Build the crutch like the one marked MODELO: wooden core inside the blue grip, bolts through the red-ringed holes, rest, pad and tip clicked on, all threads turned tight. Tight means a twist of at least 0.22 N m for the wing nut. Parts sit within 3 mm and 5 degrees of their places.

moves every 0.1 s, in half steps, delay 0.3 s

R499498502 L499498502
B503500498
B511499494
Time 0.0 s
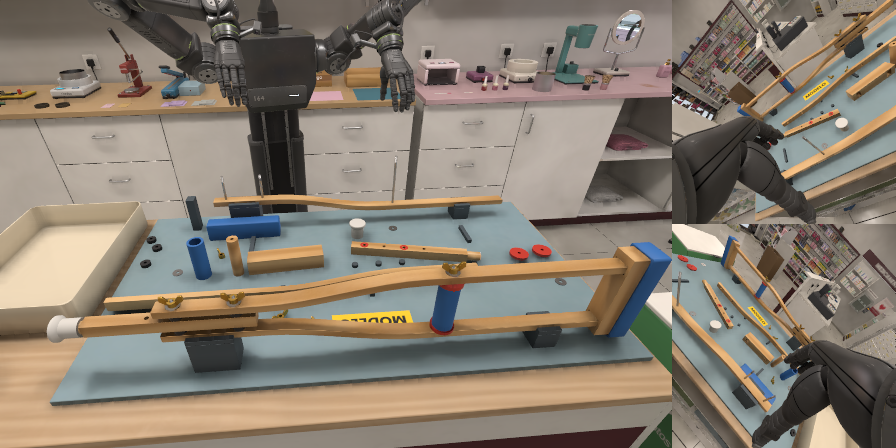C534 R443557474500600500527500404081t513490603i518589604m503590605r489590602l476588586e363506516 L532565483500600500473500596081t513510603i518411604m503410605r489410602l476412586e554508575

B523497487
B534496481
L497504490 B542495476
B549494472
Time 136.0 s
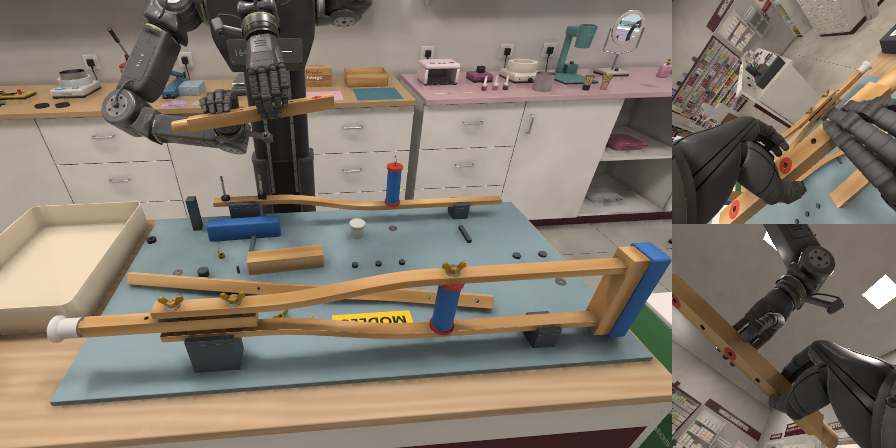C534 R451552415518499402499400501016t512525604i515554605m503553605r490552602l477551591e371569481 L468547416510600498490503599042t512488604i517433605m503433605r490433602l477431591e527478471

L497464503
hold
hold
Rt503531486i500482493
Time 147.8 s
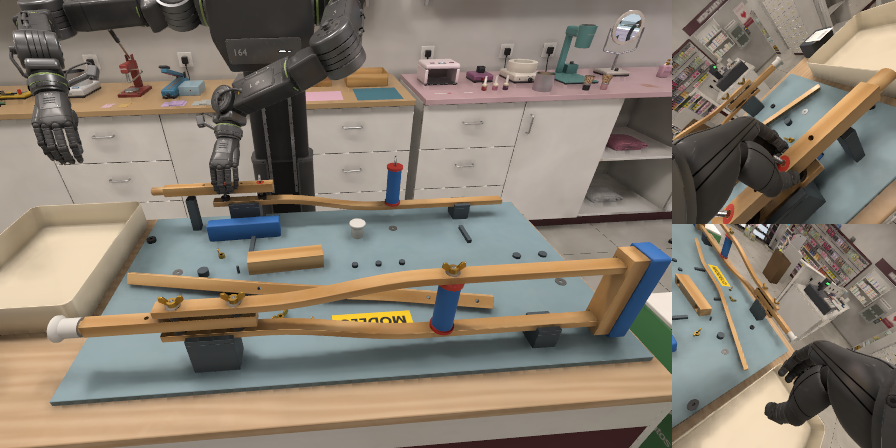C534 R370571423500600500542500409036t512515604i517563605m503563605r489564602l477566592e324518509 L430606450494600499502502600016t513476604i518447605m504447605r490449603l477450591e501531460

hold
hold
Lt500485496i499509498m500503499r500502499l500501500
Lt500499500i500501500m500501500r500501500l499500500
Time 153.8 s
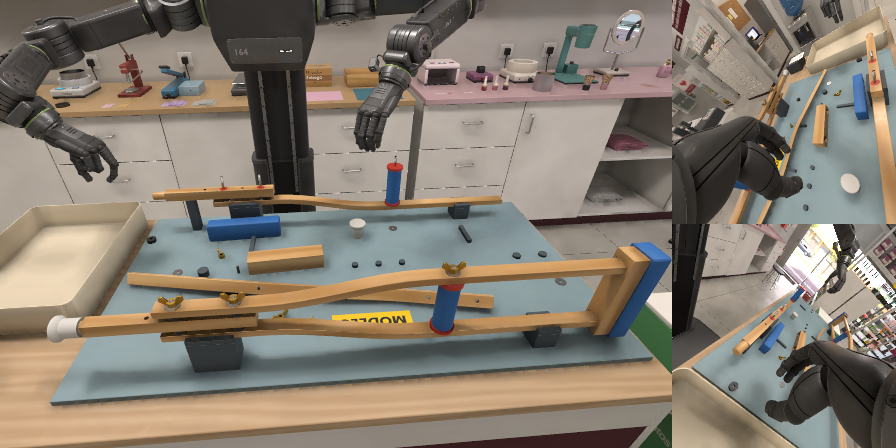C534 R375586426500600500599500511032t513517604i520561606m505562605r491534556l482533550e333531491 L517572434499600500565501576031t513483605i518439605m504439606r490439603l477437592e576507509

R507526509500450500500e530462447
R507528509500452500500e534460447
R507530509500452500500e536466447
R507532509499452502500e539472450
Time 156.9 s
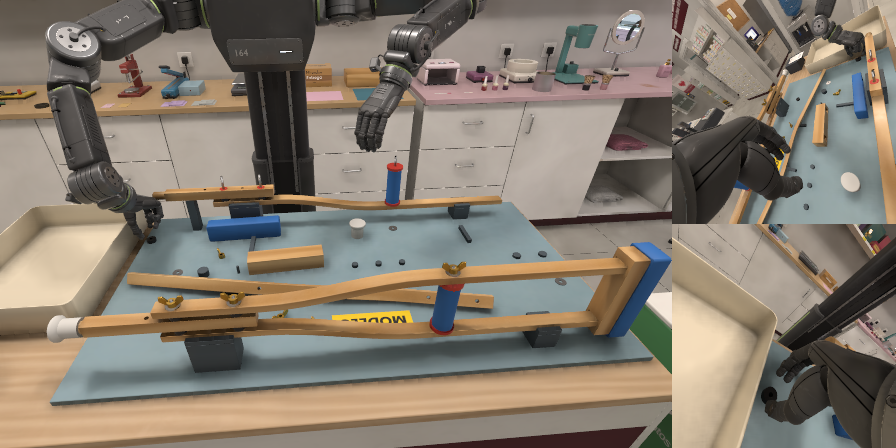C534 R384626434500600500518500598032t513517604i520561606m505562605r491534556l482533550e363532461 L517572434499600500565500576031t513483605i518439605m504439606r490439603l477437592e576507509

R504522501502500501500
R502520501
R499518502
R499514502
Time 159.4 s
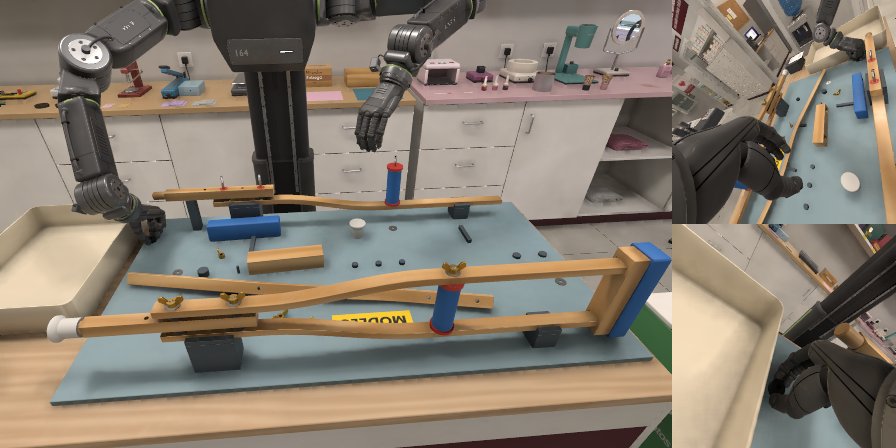C534 R385631434500600501518499598015t513526604i520554605m505553605r492533549l482533545e367537460 L518572434499600500565500576031t513483605i518439605m504439606r490439603l477437592e576507509

R590444463e558478470
R611444458t502508498i499494498m500497499r500501499l500501499e581476464
R622440464e588468464
R625438478e584464469
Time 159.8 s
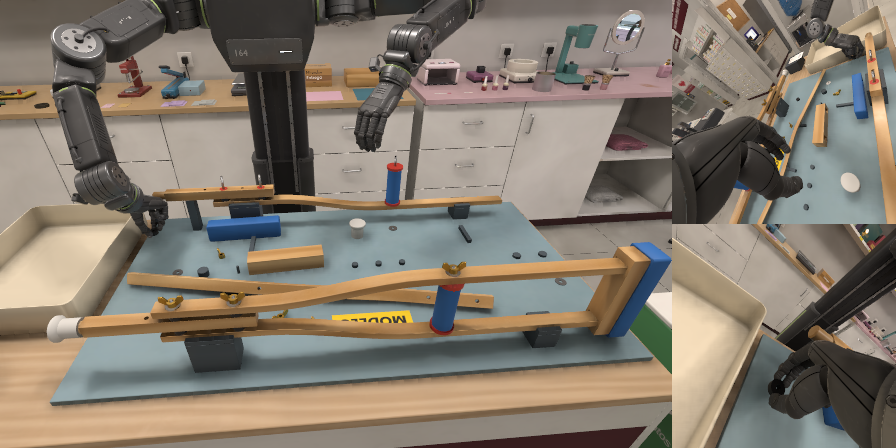C534 R391623431500600500518500598015t513526604i520554605m505553605r492534549l482534544e366532459 L517572434499600500565500576031t513483605i518439605m504439606r490439603l477437592e576507509

R626436499e568458478
R622436521r499501499e552454485
R618438543t501509498e540454489
R613438558t501510497i499493498m500497499e533456491
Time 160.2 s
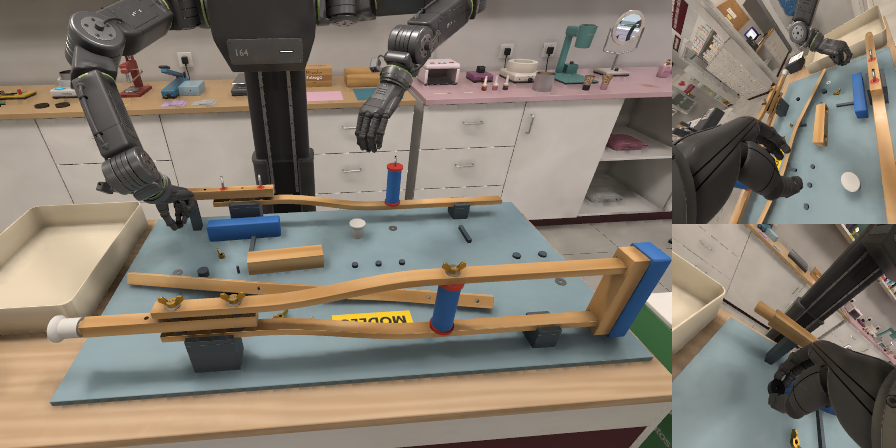C534 R412613425499600501518499598015t513526604i520553605m505553604r492535548l482535543e380527453 L518572434499600500565500576031t513483605i518439605m504439606r490439603l477437592e576507509

R605442574t501512496e523454496
R598446587e521456495
R588450592t501511497
R578454590i498492498m499496499e513480498
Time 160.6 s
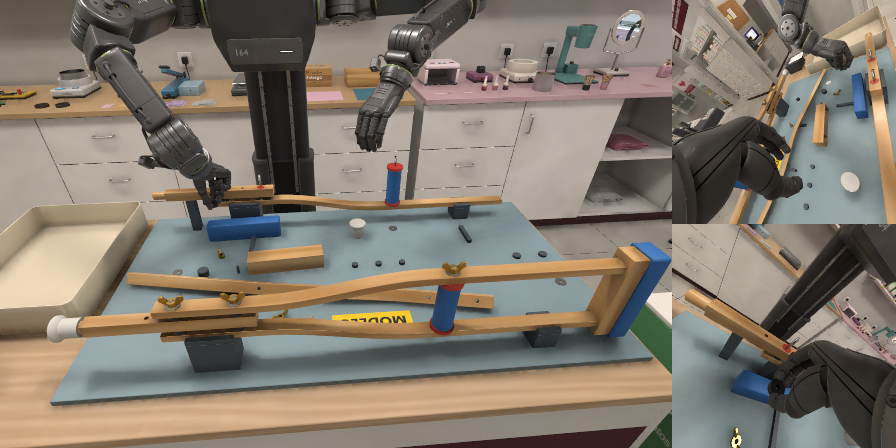C534 R432603431499600500518500598015t513526604i520553605m506553604r491536547l482535543e387519451 L518572434499600500565500576031t513483605i518439605m504439606r490439603l477437592e576507509

R564464576
R547472558
R526484533
R512492515t502509497i499493498m500498499
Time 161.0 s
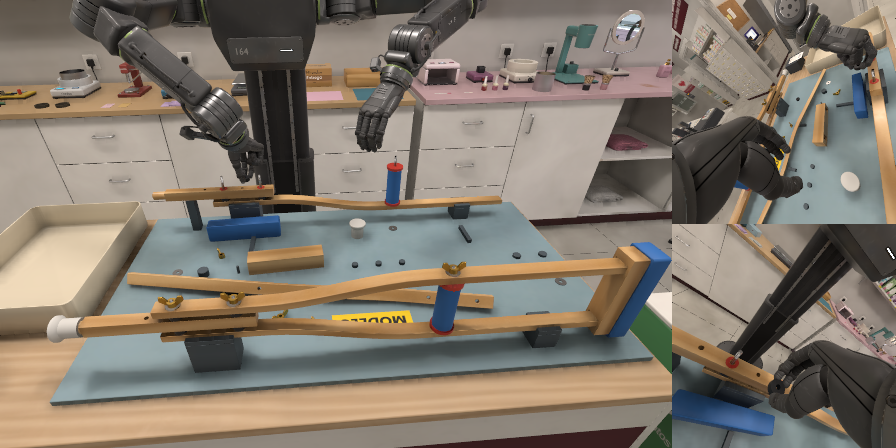C534 R448594446499600500518500598015t513526604i520554605m505553605r491536547l482535543e391511450 L518572434499600500565500576031t513483605i518439605m504439606r490439603l477437592e576506509

Rt501508498i499494498
hold
Rt501508498
Rm500499500
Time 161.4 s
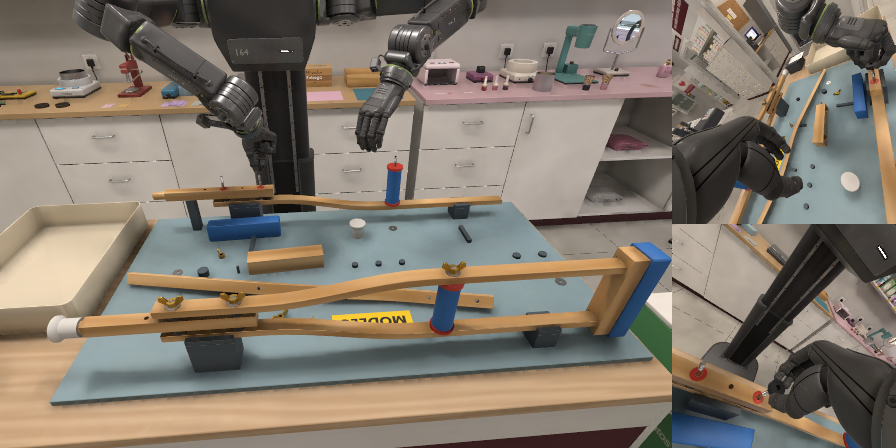C534 R453592451499600500518500598015t513526604i520554605m505552605r491536547l482535543e392511450 L518572434499600500565500576031t513483605i518439605m504439606r490439603l477437592e576507509

R497504503
R497512503
R497518503
R497518503
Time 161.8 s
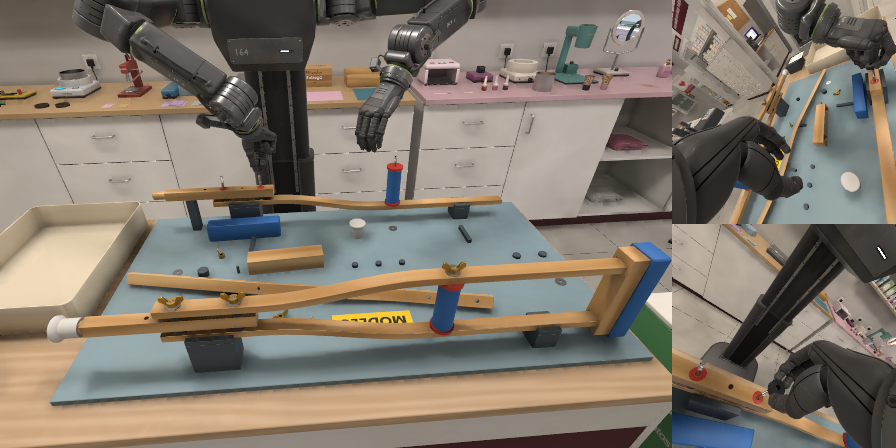C534 R453592451500600501518499598015t513525604i519553605m505553605r491536547l482535543e392511450 L518572434499600500565500576031t513483605i518439605m504439606r490439603l477437592e576507509

R499514504
R499512504
R497516503
R497526501
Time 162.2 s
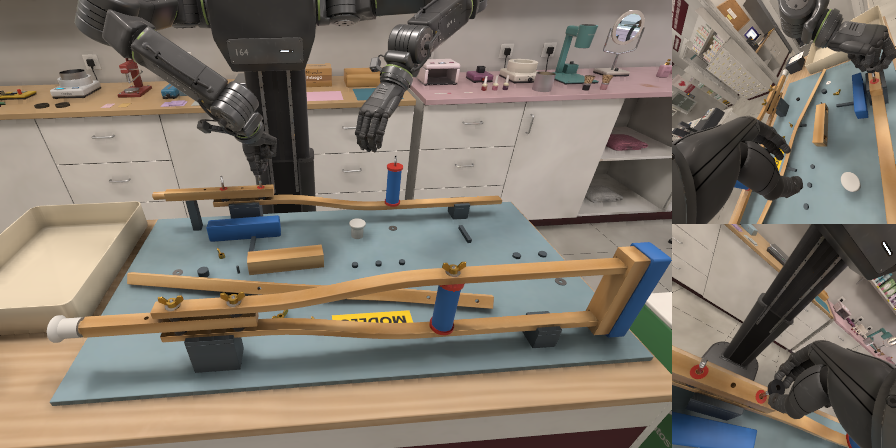C534 R453594451500600501518499598015t513525604i520554605m505553605r491536547l482535543e393512450 L518572434499600500565500576031t513483605i518439605m504439606r490439603l477437592e576507509

R497532501
R497534501
R497530503
R497522503e499526502
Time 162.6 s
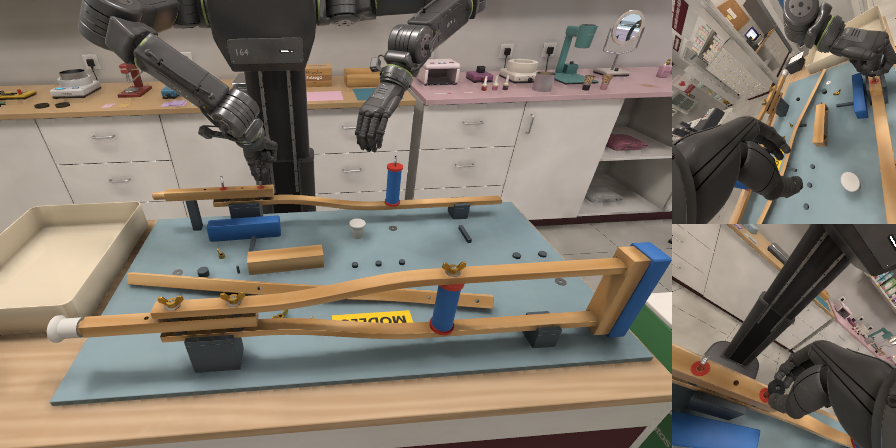C534 R453598451500600501518499598015t513525604i520554605m505553605r491536547l482535543e393515450 L518572434499600500565500576031t513483605i518439605m504439606r490439603l477437592e576507509

R499514504
hold
R497504501
R497500501
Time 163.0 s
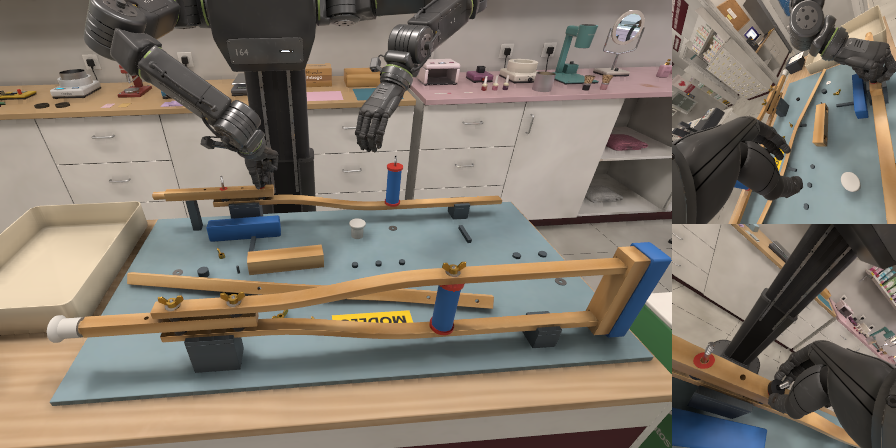C534 R453603452500600501518499598015t513525604i520554605m505553605r491536547l482535543e394519450 L518572434499600500565500576031t513483605i518439605m504439606r490439603l477437592e576507509

hold
Rt500509498m501498499
Rt500507498i500496499
Rt500502500i500499500m500499500
Rt500499500i500501500m499501500
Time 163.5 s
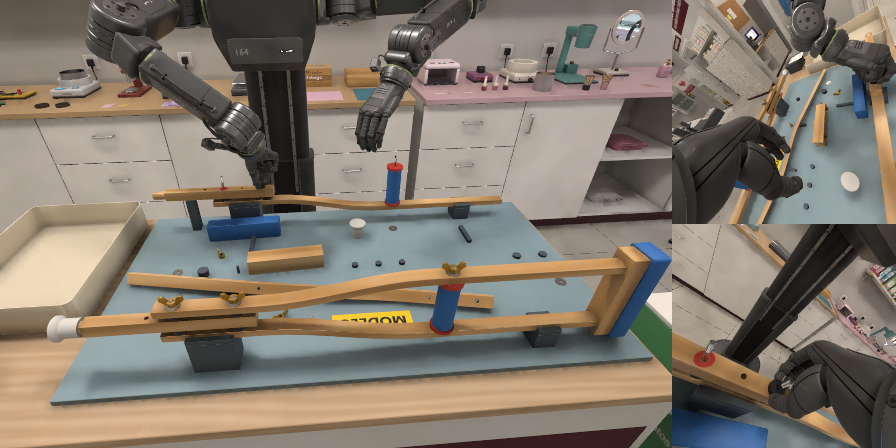C534 R453604452500600501518499598015t513525604i520554605m505553605r491536547l482535543e394520450 L518572434499600500565500576031t513483605i518439605m504439606r490439603l477437592e576507509

Rt501498500m499501500
Rt501498500i500502500m500502500
Rt500498500i500503500m500503500
Rt500496500i500505500m500506500r500499501l500500501
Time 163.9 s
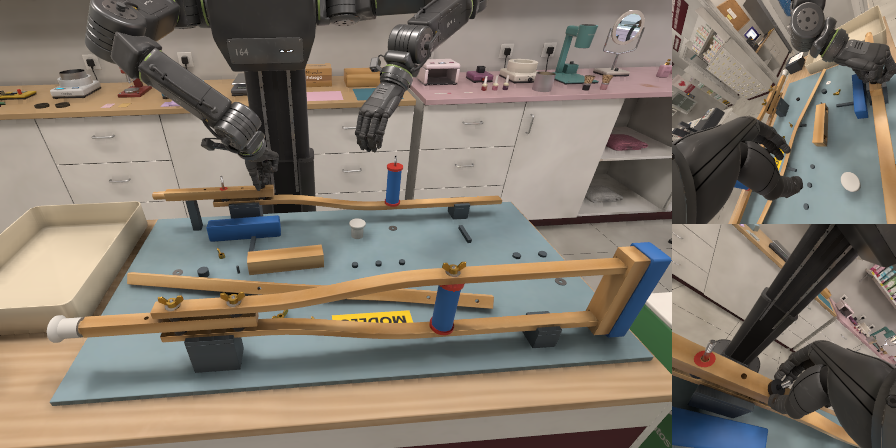C534 R453604451500600501518499598017t513524605i520555605m505553605r491536547l482535543e394520450 L518572434499600500565500576031t513483605i518439605m504439606r490439603l477437592e576507509

Rt500496500r500498503l501498502
Rt500497500r500499505l500498504
Rl500499503
Rr500500502l500500502
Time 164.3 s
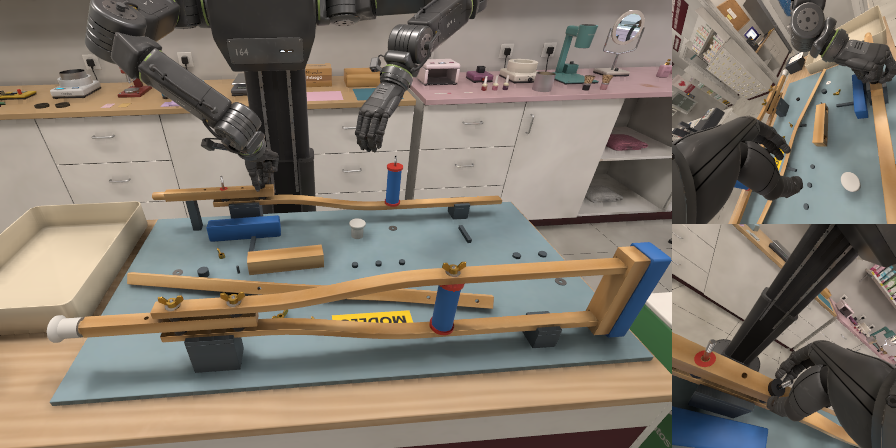C534 R453604451500600501518499598025t513521605i520559605m505558605r491535548l482535543e394520450 L518572434499600500565500576031t513483605i518439605m504439606r490439603l477437592e576507509

R497492501r500500502l501500501
R497482501l501500501
R497466503r500500502l500500501
R499452504r500500502l500500501
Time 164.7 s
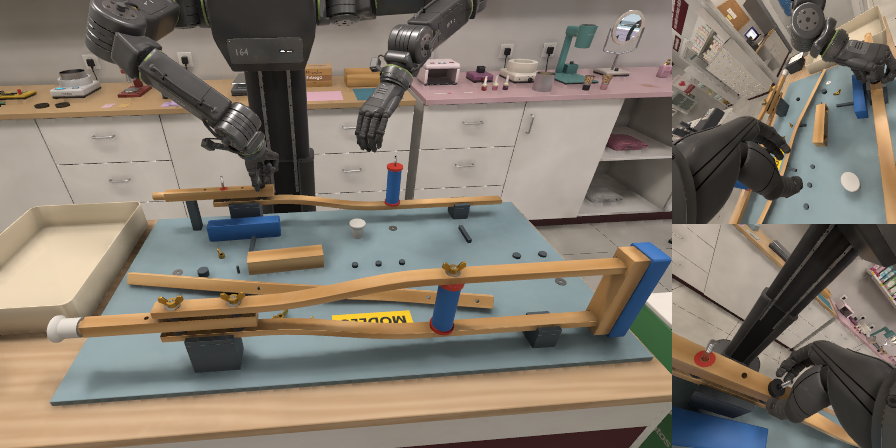C534 R453604452500600501518499598028t513519604i520560605m505560605r491534552l481533547e394520450 L518572434499600500565500576031t513483605i518439605m504439606r490439603l477437592e576507509

R499446504l500500501
R497446503r500500502l501500501
R497462503l501500501
R497480501l500500501
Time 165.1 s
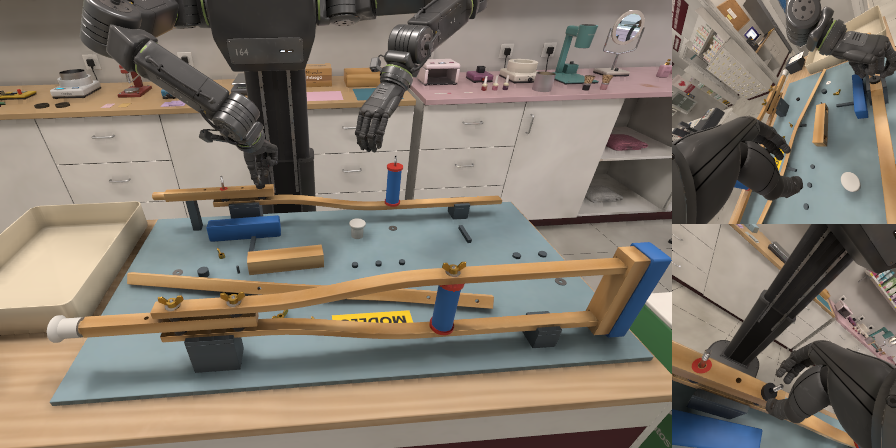C534 R453598451500600500518500598028t513519604i520560605m505560605r491534554l482533548e392518450 L518572434499600500565500576031t513483605i518439605m504439606r490439603l477437592e576507509

Rl500500501
hold
hold
hold
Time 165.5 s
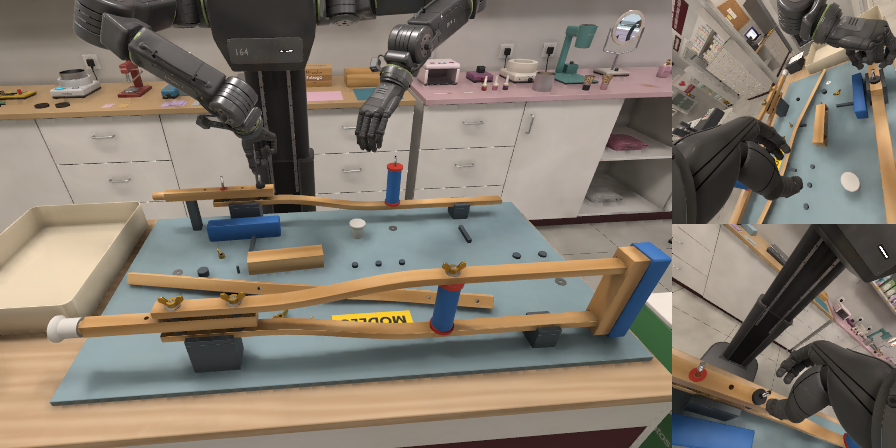C534 R453592452500600500518500598029t513519604i520560605m505560605r491534556l482533549e390514450 L518572434499600500565500576031t513483605i518439605m504439606r490439603l477437592e576507509

R494496498498508499500t500498500i500501500m501502500e496494499 L505482504
R493492491498518499500e489490502 L513462505e500494506
R490488481500528500500i500501500 L524438504
R488486474500536500500 L531422507
R486484469500544500500 L536414507
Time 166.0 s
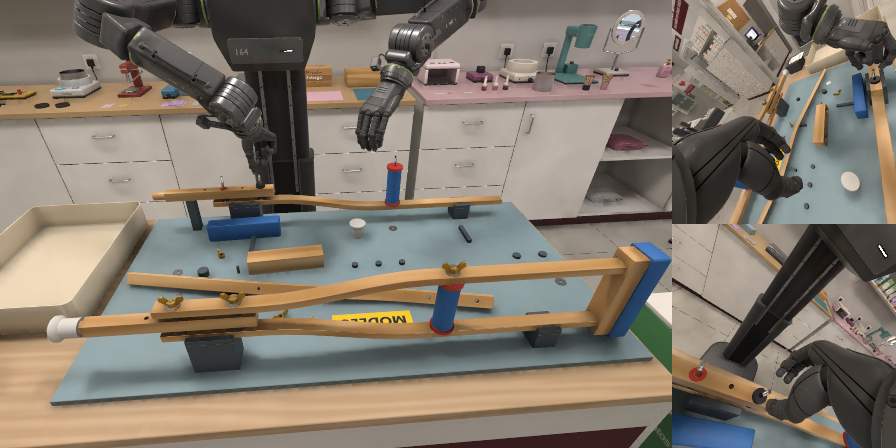C534 R453592451500600500520500598030t513518604i520561605m505561605r491534556l482533550e390514450 L518570434499600500565500576031t513483605i518439605m504439606r490439603l477437592e576507509

R484482467500548500500 L536416507
R484482467500548500500 L530430505
R483482464498548499500e454504511 L522446504
R485482465498548499500e457500512 L512468502
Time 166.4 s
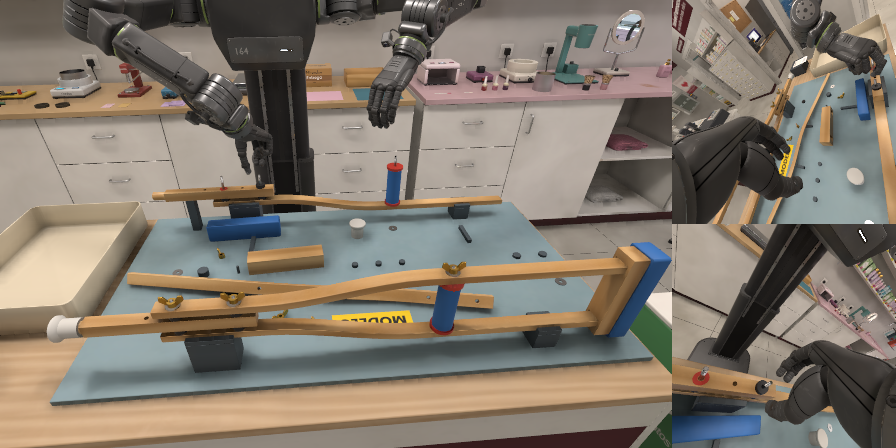C534 R451590446500600500541500591032t513517604i520561605m506562605r491534556l482533550e386512451 L524558435499600500565501576031t513483605i518439605m504439606r490439603l477437592e578505515

R485482465498548499500e460496511 Le498494499
R484480467500548500500e466490511 L499494502
R485480465500548500500e468484512
R484482467501548498500e471486511
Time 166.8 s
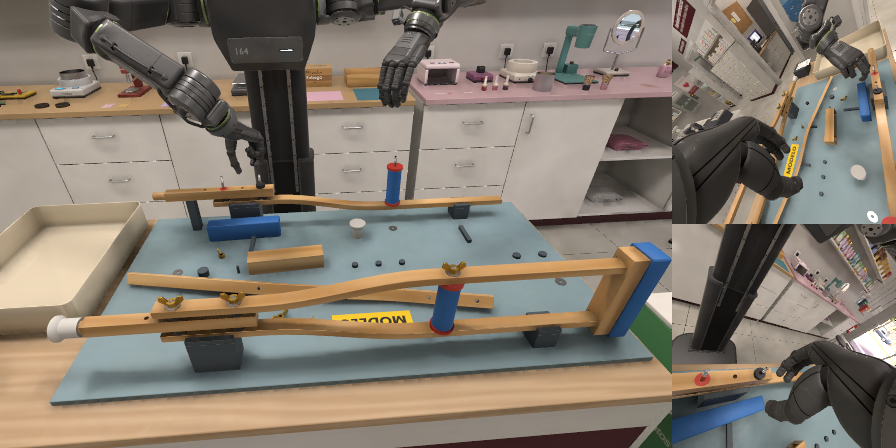C534 R449587440500600500565500576032t513517604i520561605m506562605r491534556l482533550e378512453 L528549435499600500565500576031t513483605i518439605m504439606r490439603l477437592e579505518

R484482467501548498500e472484511
R484480467500548500500e472488511
R484482467498548499500e470498512
R485482465498550499500
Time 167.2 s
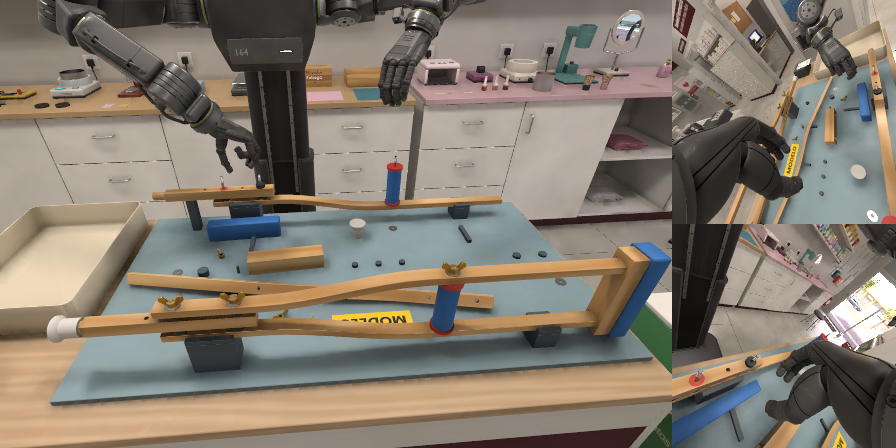C534 R447584434500600501584500554032t513517604i520561605m506562605r491534556l482533550e372510454 L528549435499600500565500576031t513483605i518439605m504439606r490439603l477437592e579504518

R485482465498550499500
R484480467500548500500
R484480467500548500500
R484482467500548500500
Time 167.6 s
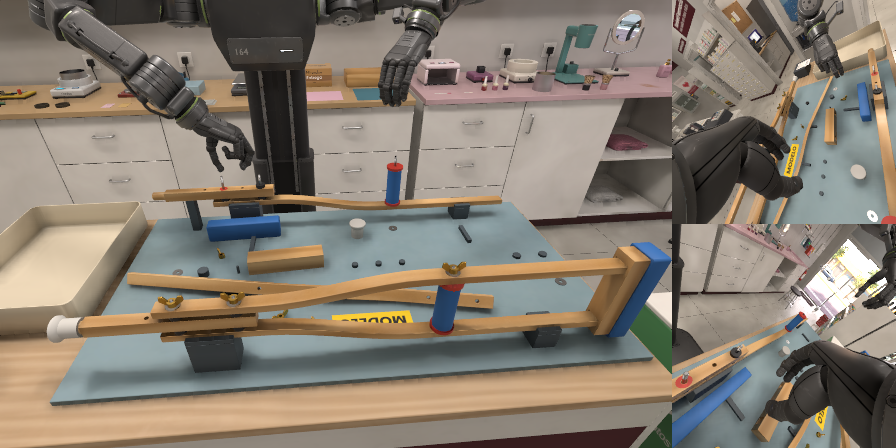C534 R444581428500600500596500528032t513517604i520561605m506562605r491534556l482533550e367508457 L528549435499600500565500576031t513483605i518439605m504439606r490439603l477437592e579504518

R487480465498548499500
R484482467500548500500
R485480465500548500500e500470506
R485480465500548500500e500474506
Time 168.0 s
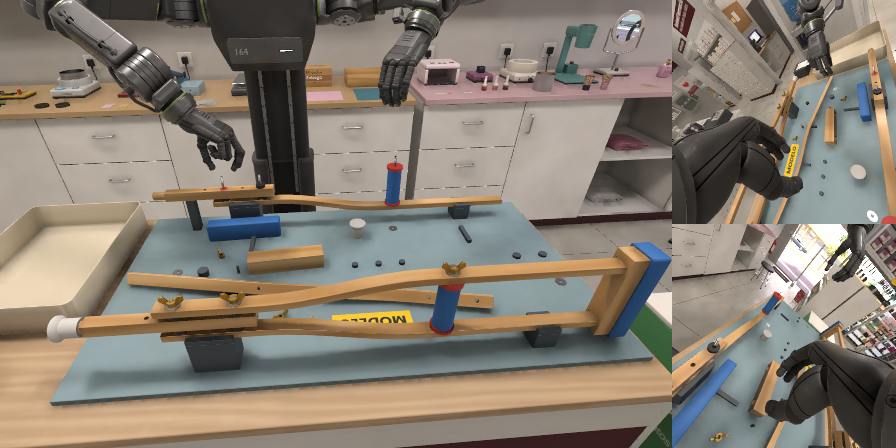C534 R442578421500600501600500500032t513517604i520561605m506562605r491534556l482533550e364504459 L528549435499600500565500576031t513483605i518439605m504439606r490439603l477437592e579504518

R487480465498548499500e500476506
R486482467498548499500e503480503
R486480467498548499500e503480503
R484480467500548500500e506482502
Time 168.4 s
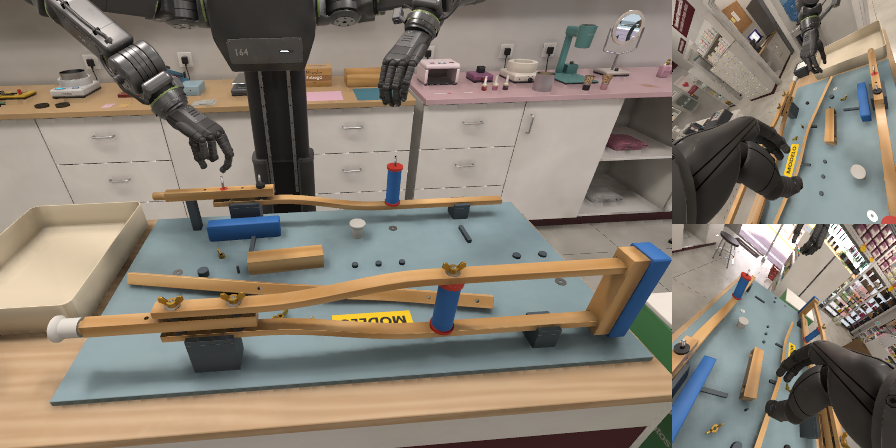C534 R440575415500600501596500471032t513517604i520561605m506562605r491534556l482533550e363499460 L528549435499600500565500576031t513483605i518439605m504439606r490439603l477437592e579504518

R484480467500550500500e506488500
R486482467500550500500e504496499
R487482465500550500500e501506498
R487482465500548500500e499516496
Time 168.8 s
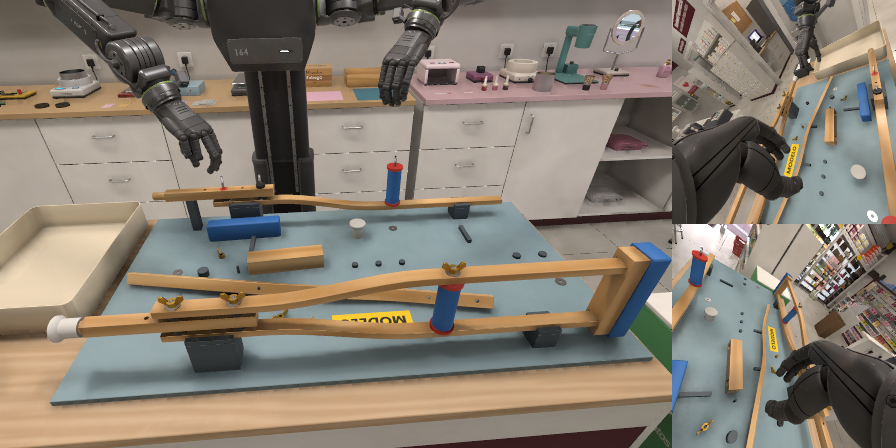C534 R437572409500600500584500446032t513517604i520561605m506562605r491534556l482533550e363495461 L528549435499600500565500576031t513483605i518439605m504439606r490439603l477437592e579504518

R485482465500550500500e502516494
R485480465498550499500
R485480465498550499500
R486480467498548499500
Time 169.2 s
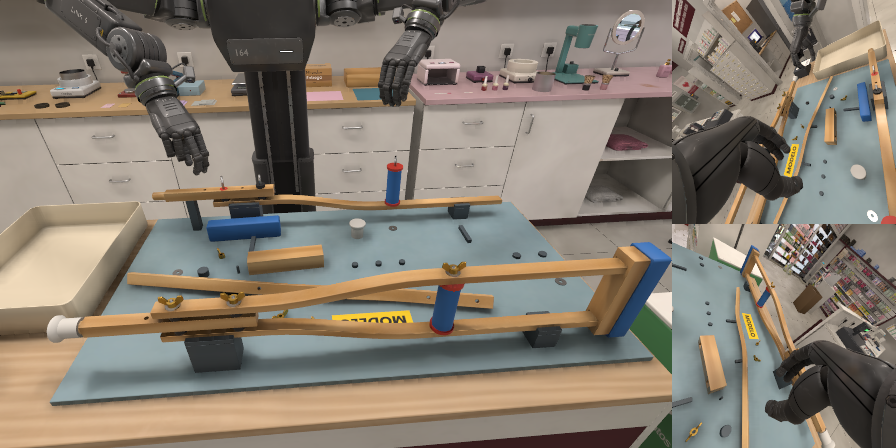C534 R435569403500600501565500424032t513517604i520561605m506562605r491534556l482533550e363495461 L528549435499600500565500576031t513483605i518439605m504439606r490439603l477437592e579504518

R486480467500548500500
R486482467499548502500
R485482465499548502500
R486484467499546502500
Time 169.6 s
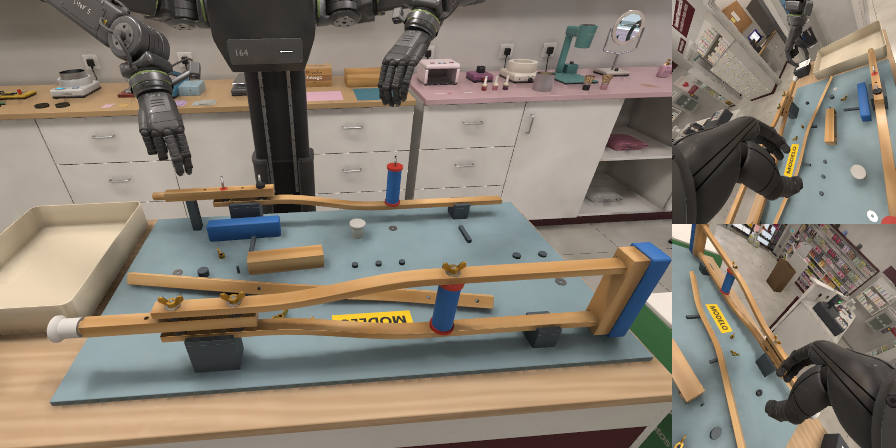C534 R433566397501600500541500409032t513517604i520561605m506562605r491534556l482533550e365495460 L528549435499600500565500576031t513483605i518439605m504439606r490439603l477437592e579504518

R487484472498542499500
R489486477498534499500e529490491
R491488484500526500500
R495492492500516500500
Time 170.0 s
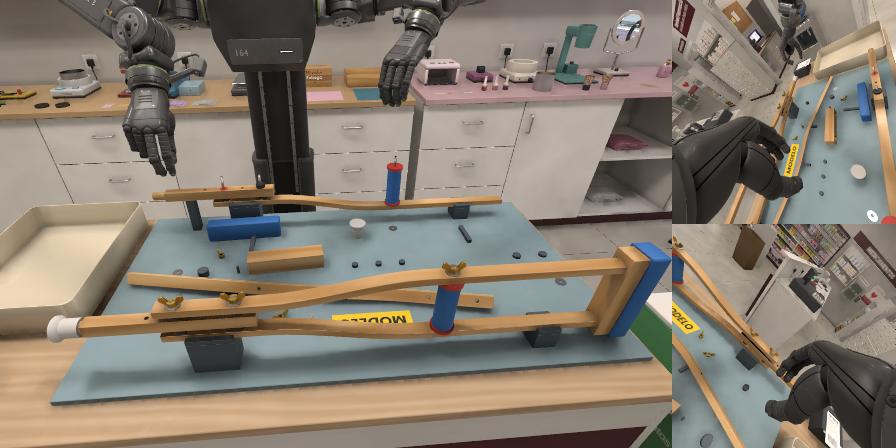C534 R431563390500600500514500401032t513517604i520561605m506562605r491534556l482533550e369494458 L528549435499600500565500576031t513483605i518439605m504439606r490439603l477437592e579504518

hold
hold
hold
hold
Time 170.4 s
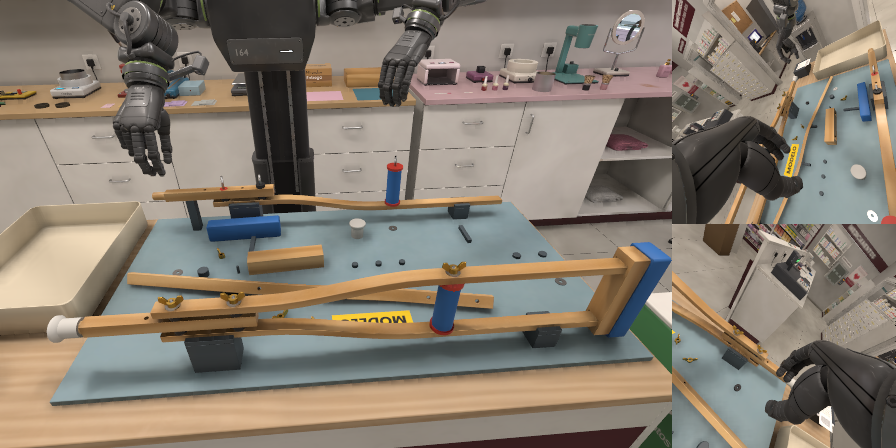C534 R430561387500600500499500400032t513517604i520561605m506562605r491534556l482533550e373493457 L528549435499600500565500576031t513483605i518439605m504439606r490439603l477437592e579504518

hold
hold
L497498503
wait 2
R497502503 L497502503
R497512503e503516499 L497512503e499512496
R497528503e503532499 L497526503e499528496
R499544502e503550499 L499542502e499546496
R499558502e503560497 L499556502e499554496
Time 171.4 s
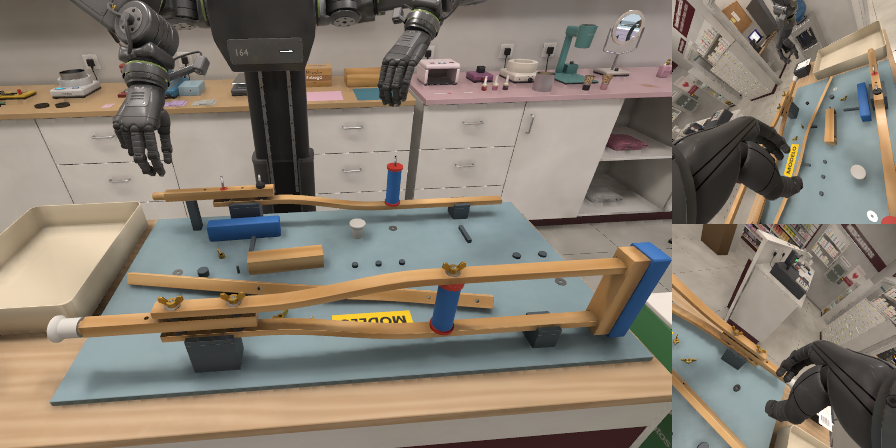C534 R430561387500600500499500400032t513517604i520561605m506562605r491534556l482533550e374493457 L528549435499600500565500576031t513483605i518439605m504439606r490439603l477437592e579504518

R499564502e503562497 L497564501e499556496
R497564503e503562497 L497562501e499556496
R497560503e503560497 L497560503e499556496
R497552503e503556499 L499552504e499552496
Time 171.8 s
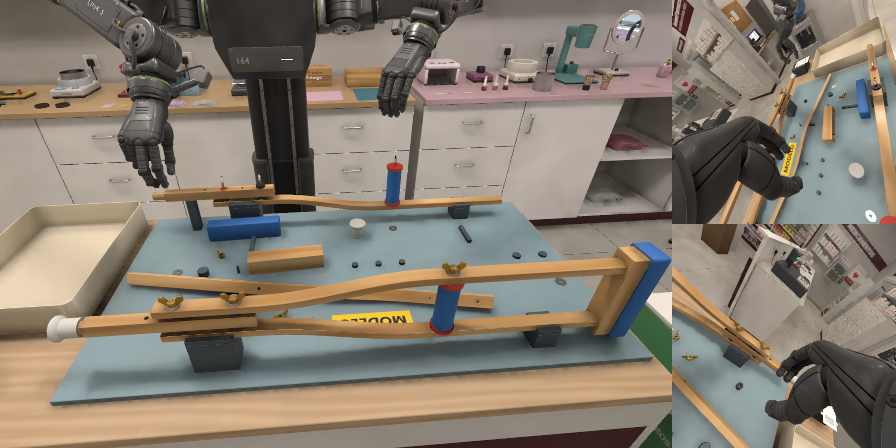C534 R430568387500600500499500400032t513517604i520561605m506562605r491534556l482533550e374499457 L528556435499600500565500576031t513483605i518439605m504439606r490439603l477437592e579511518

R499550504e503556499 L499550504e499552496
R499550504e503556499 L499550504e499552496
R499552504e503556499 L497552503e499552496
R497552501e503556499 L497552501e499552496
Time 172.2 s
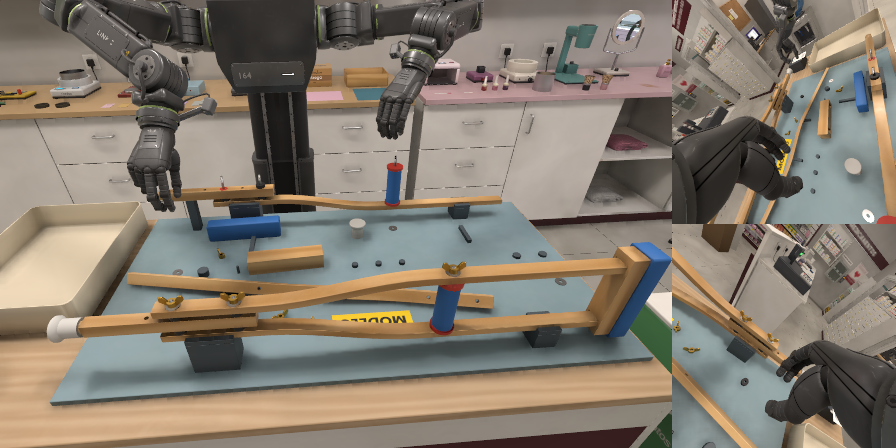C534 R429579387500600500499500400032t513517604i520561605m506562605r491534556l482533550e374509457 L528566435499600500565500576031t513483605i518439605m504439606r490439603l477437592e579520518

R497550501e503556499 L497550501e499552496
R497544501e502552501 L497542501e499550496
R499532504e502540501 L497530503e499542497
hold
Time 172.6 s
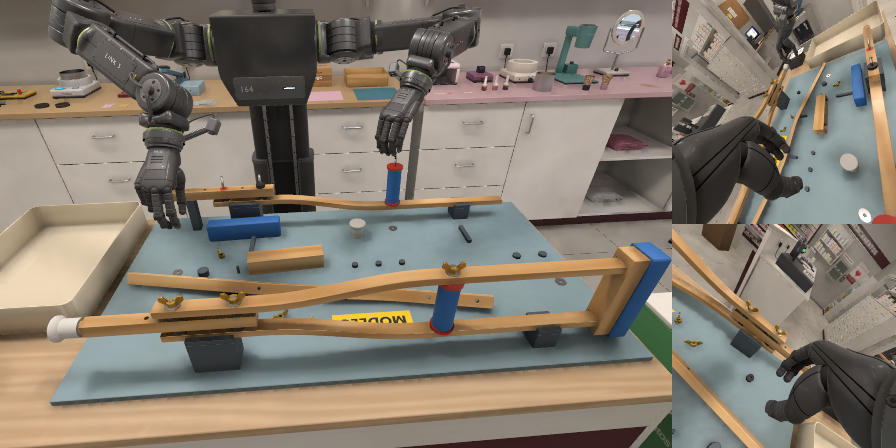C534 R430588387500600500499500400032t513517604i520561605m506562605r491534556l482533550e374518457 L528575435499600500565500576031t513483605i518439605m504439606r490439603l477437592e579529518

hold
hold
hold
R497500501
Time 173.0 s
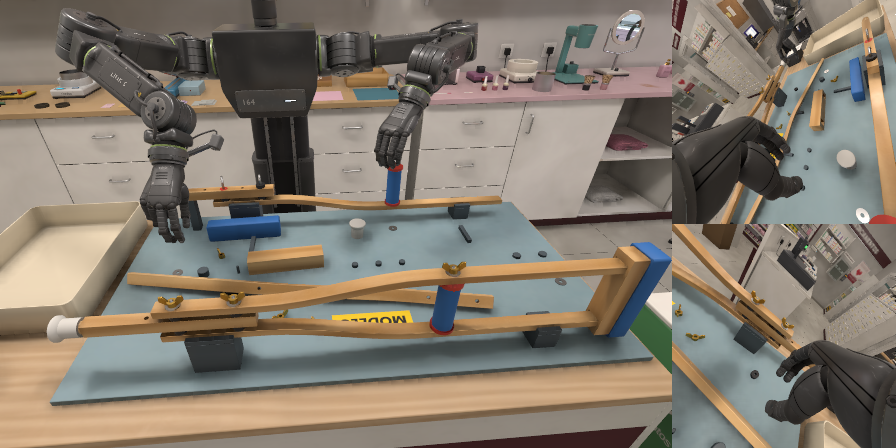C534 R430594387500600500499500400032t513517604i520561605m506562605r491534556l482533550e373525457 L528582435499600500565500576031t513483605i518439605m504439606r490439603l477437592e579537518

L499500502
hold
R499508496500494500500
R498520487500488500500
R501540475500478500500
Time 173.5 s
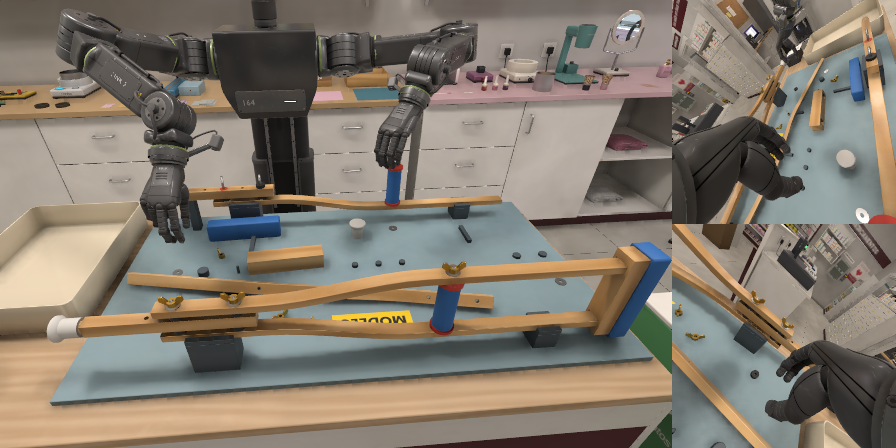C534 R430594387500600500499500400032t513517604i520561605m506562605r491534556l482533550e374525457 L528582435499600500565500576031t513483605i518439605m504439606r490439603l477437592e579537518

R500556464500470500500
R501568456498462499500
R501576451498458499500
R502580448498456499500
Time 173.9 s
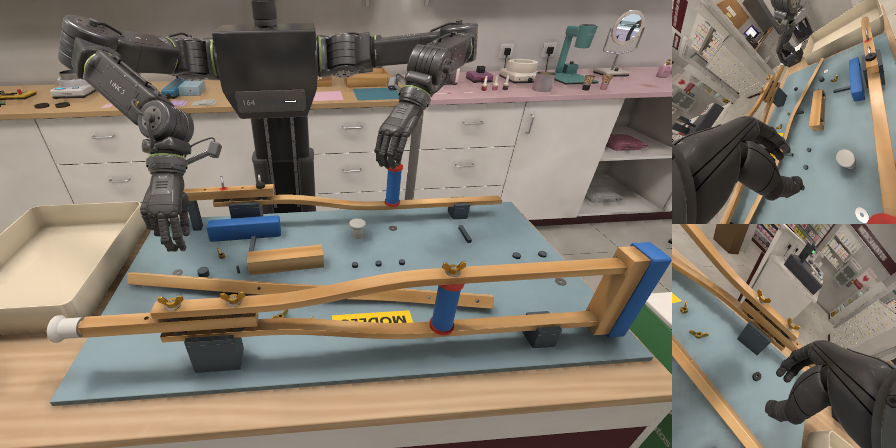C534 R430598384500600500507500400032t513517604i520561605m506562605r491534556l482533550e374528456 L528582435499600500565500576031t513483605i518439605m504439606r490439603l477437592e579537518

R503580446498454499500
R502576448498456499500
R503572452498460499500
R501560462498466499500
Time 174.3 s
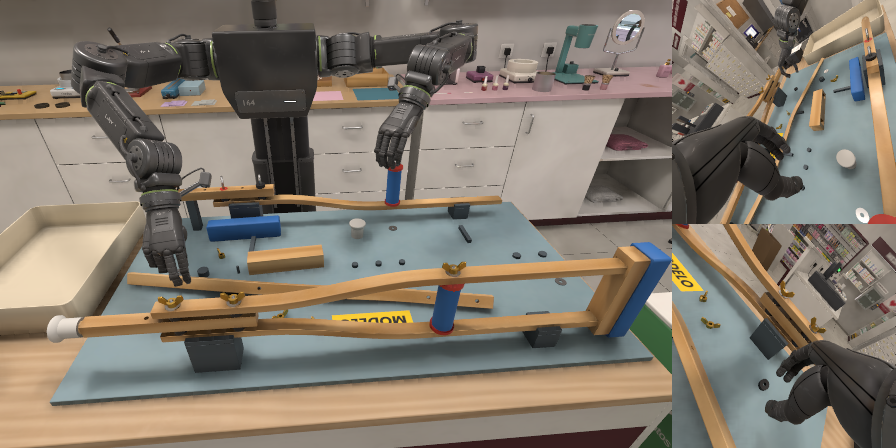C534 R431611376500600501531501405032t513517604i520561605m506562605r491534556l482533550e377539453 L528582435499600500565500576031t513483605i518439605m504439606r490439603l477437592e579537518

R500548472498474499500
R499530485498484499500
R498516495
hold
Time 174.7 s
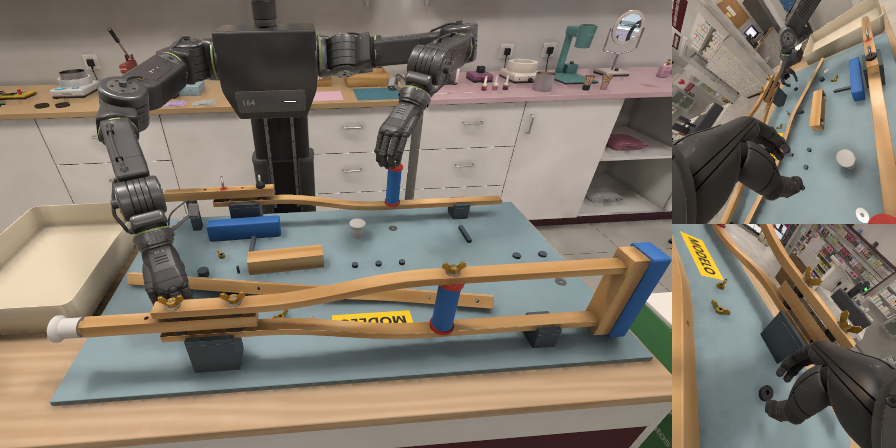C534 R431622367500600501552501415032t513517604i520561605m506562605r491534556l482533550e386555451 L528582435499600500565500576031t513483605i518439605m504439606r490439603l477437592e579537518

hold
hold
R499498504
hold
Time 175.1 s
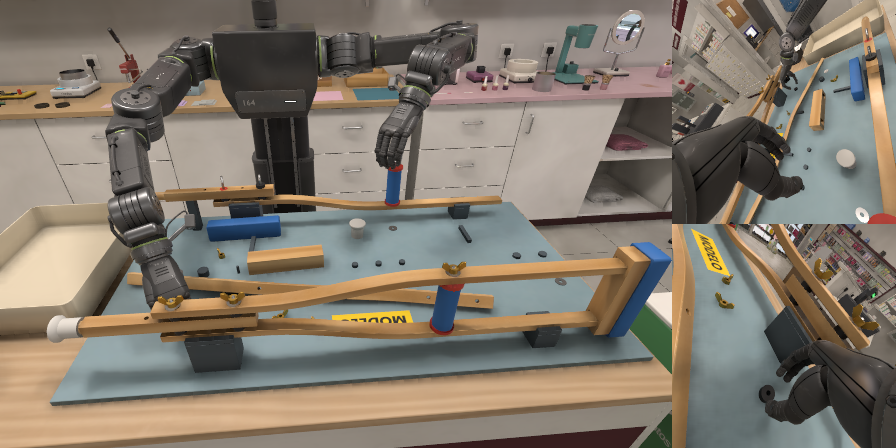C534 R431625366500600500556500417032t513517604i520561605m506562605r491534556l482533550e392561451 L528582435499600500565500576031t513483605i518439605m504439606r490439603l477437592e579537518

R498506506
R497516508
R497522508
R500520506501498498500
R501518504
R501516504
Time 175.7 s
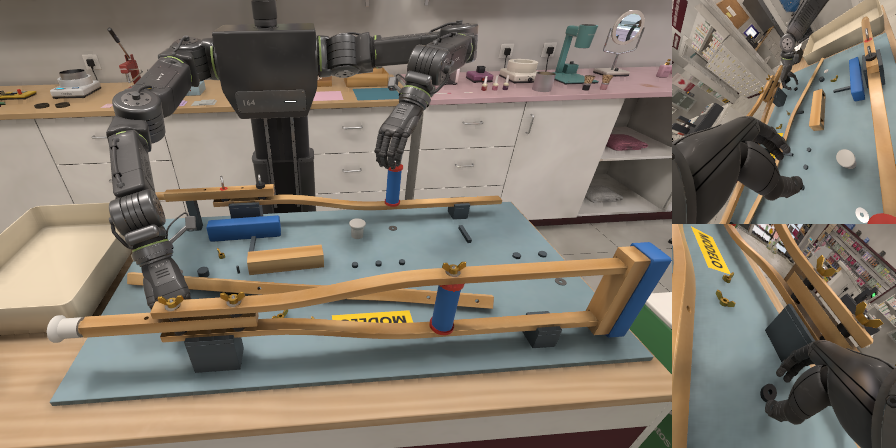C534 R431627366500600500556500417032t513517604i520561605m506562605r491534556l482533550e392562451 L528582435499600500565500576031t513483605i518439605m504439606r490439603l477437592e579537518

R498514506
hold
hold
Rt500501500i500499500m500499500
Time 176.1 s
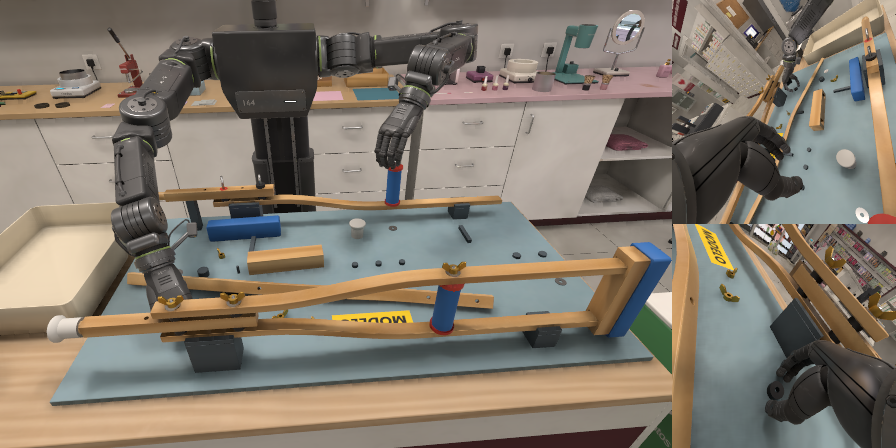C534 R431631366501600501557500418032t513517604i520561605m506562605r491534556l482533550e395565452 L528582435499600500565500576031t513483605i518439605m504439606r490439603l477437592e579537518

Rt500507500i500493500m500494500
Rt500511500i500489500m500488500
Rt500505499i500497499m500499499r500500499
Rt500509498i499495499m499497499r500500498l500500498
Rt501512496i499494498m499496498r500500497l501500498
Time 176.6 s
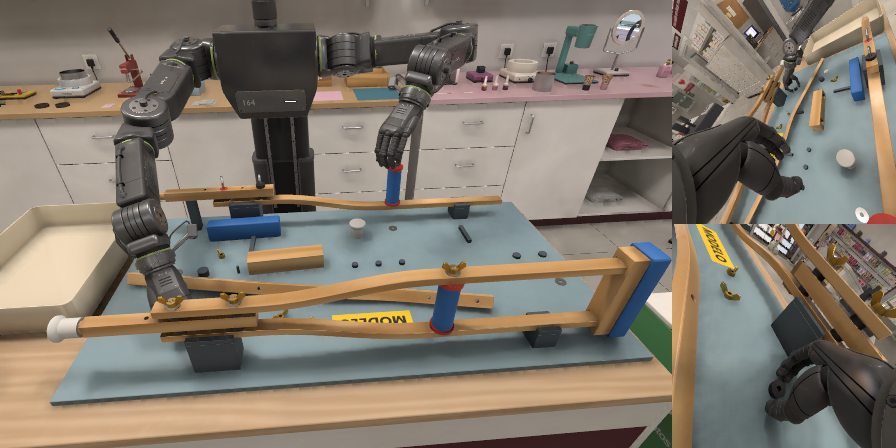C534 R431631366501600500557500418030t513518605i520561606m506560605r491534556l482533550e395566452 L528582435499600500565500576031t513483605i518439605m504439606r490439603l477437592e579537518

hold
Rt500508498r500500498l501501498
Rt500505499i499496499m500496499r500500498
Rt500506499r500500498l500500498
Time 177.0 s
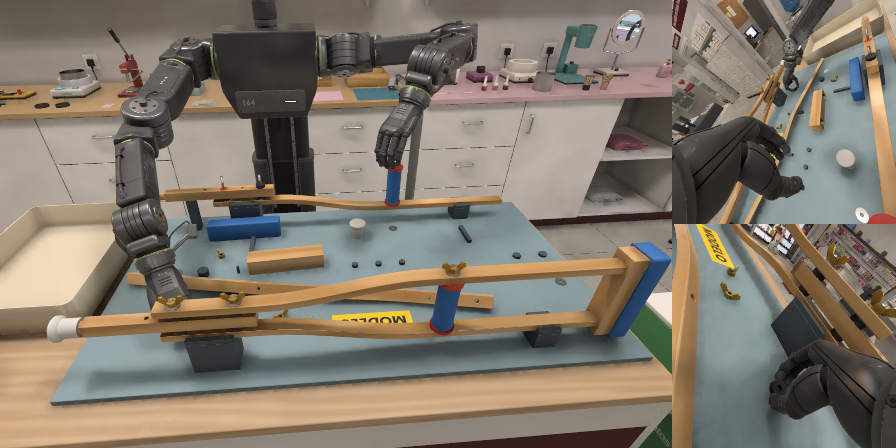C534 R431631366501600500557500418016t513527604i520555605m505555605r491534554l482533548e395566452 L528582435499600500565500576031t513483605i518439605m504439606r490439603l477437592e579537518

Rr500500498l500500498
Rt500505499m500497499r500500498
Rr500500498l500500498
R499492504r500501498l500501498
